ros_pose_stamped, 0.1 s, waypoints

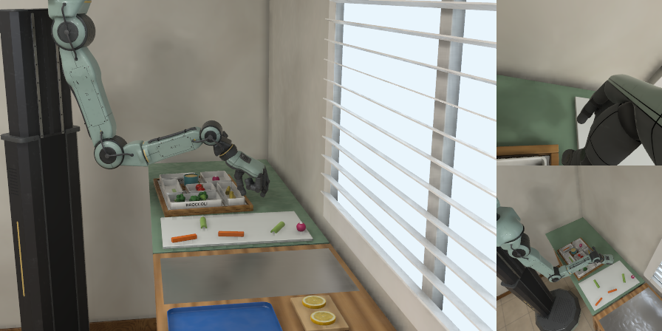R 537 351 79, -10 25 -96, 93 36 -1, 29, tips 19 22 148, 19 90 150, 8 52 89, -13 48 80. Base. Camera 1802 -1480 743, -56 79 -25, 82 57 0
pose: {position: {x: 0.5369, y: 0.3507, z: 0.0788}, orientation: {x: -0.559, y: -0.818, z: -0.075, w: 0.115}}
gripper: {position: 0.0292}
thumb: {thumb_x: 0.0191, thumb_y: 0.0224, thumb_z: 0.1483}
index: {index_x: 0.0195, index_y: 0.0900, index_z: 0.1500}
middle: {middle_x: 0.0083, middle_y: 0.0516, middle_z: 0.0886}
ring: {ring_x: -0.0132, ring_y: 0.0483, ring_z: 0.0796}
base: {forward: 0.0000, left: 0.0000, turn_left: 0.000}

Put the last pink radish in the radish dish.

pose: {position: {x: 0.5699, y: 0.3393, z: 0.0794}, orientation: {x: -0.582, y: -0.805, z: -0.070, w: 0.093}}
gripper: {position: 0.0300}
thumb: {thumb_x: 0.0192, thumb_y: 0.0222, thumb_z: 0.1483}
index: {index_x: 0.0195, index_y: 0.0901, index_z: 0.1499}
middle: {middle_x: 0.0083, middle_y: 0.0517, middle_z: 0.0890}
ring: {ring_x: -0.0132, ring_y: 0.0483, ring_z: 0.0798}
base: {forward: 0.0010, left: 0.0000, turn_left: -0.001}
